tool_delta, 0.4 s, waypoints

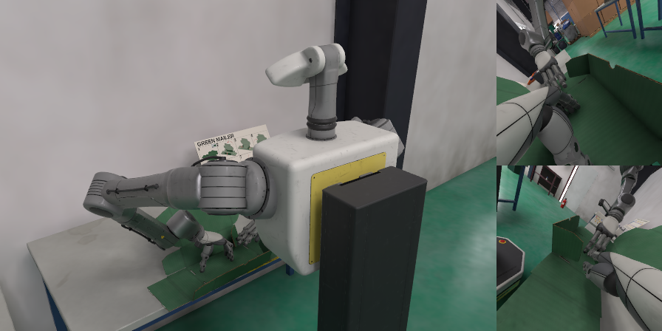R 34 914 1416, -8 99 -6, -80 -10 -60, 40, tips 30 104 101, 29 155 104, 5 166 110, -18 156 106. L -141 909 1272, 1 100 2, -79 2 -62, 99, tips 9 7 133, 25 -108 135, 6 -109 134, -11 -109 131. Base. Camera 1726, -1 39 92, 100 3 0

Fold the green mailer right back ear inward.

R490517509500500500499t500500500i500500500m500499501r499500499 L502502508499501501496t501496502i500500500m501500502r500499500 B500500500
